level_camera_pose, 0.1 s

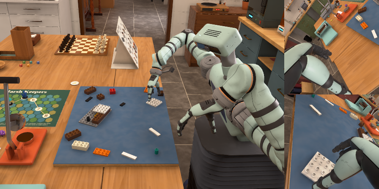R 89 717 1239, 17 98 -12, -62 1 -79, 54, tips 13 -6 104, 12 85 105, 5 37 63. L 174 471 622, 0 100 0, 100 0 4, 81, tips 13 10 103, 18 -89 104, 3 -90 105. Base. Camera 775, 2 50 87, 100 -3 0
R522679560517598488438501421054t500500500i500500500m500500500 L543618405500600500600500504081t500500500i500500500m500500500 B500500500

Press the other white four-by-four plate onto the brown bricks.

R522682560517598488438501421054
